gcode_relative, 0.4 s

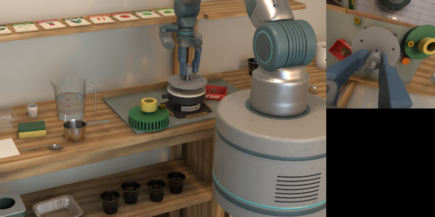R 637 142 166, 2 0 -100, -22 98 -1, 31. Base. Camera -1252 514 867, 90 -14 -41, -15 -99 2

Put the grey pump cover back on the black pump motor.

G91 G1 X1.9 Y2.1 Z0.0 A0.0 B0.0 C0.0 S20.2
